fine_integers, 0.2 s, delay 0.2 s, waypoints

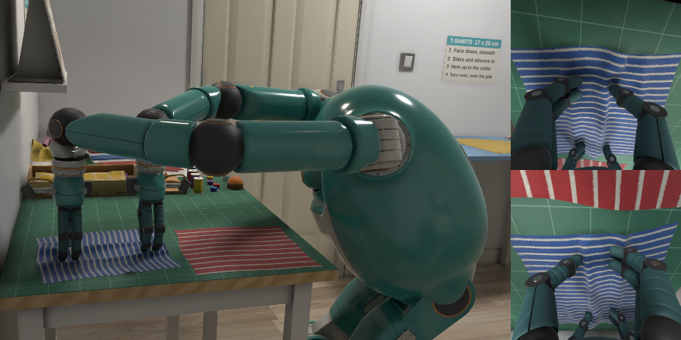R 521 186 17, 3 1 -100, -33 94 0, 38, tips 0 -29 146, 12 27 146, -12 26 146. L 665 240 17, 3 1 -100, 33 -94 -1, 39, tips 0 28 145, 12 -27 146, -12 -28 146. Base. Camera 393 1240 412, -8 -97 -22, -100 7 6
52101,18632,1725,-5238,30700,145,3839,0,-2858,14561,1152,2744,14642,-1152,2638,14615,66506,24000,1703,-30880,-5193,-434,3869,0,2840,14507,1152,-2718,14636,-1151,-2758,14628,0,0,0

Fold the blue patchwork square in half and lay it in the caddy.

52103,18645,1420,-5158,30746,277,2032,0,-2747,14571,1152,2201,14653,-1152,2003,14674,66536,23992,1593,-30901,-5216,-534,2705,0,2189,14506,1152,-2052,14634,-1151,-2318,14629,-11,41,0
